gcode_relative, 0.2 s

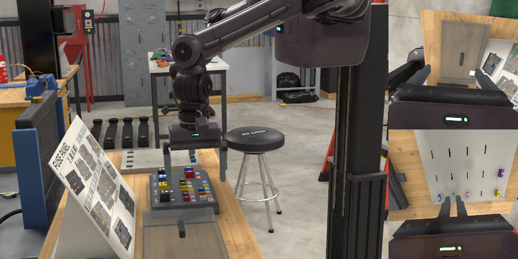R 358 -291 35, 0 0 -100, -12 -99 0, 14. L 475 314 163, 0 0 -100, 99 -12 0, 110. Base. Camera 697 1354 565, -20 -94 -26, -98 22 -3

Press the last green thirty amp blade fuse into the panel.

T1 G91 G1 X0.0 Y-0.2 Z-5.7
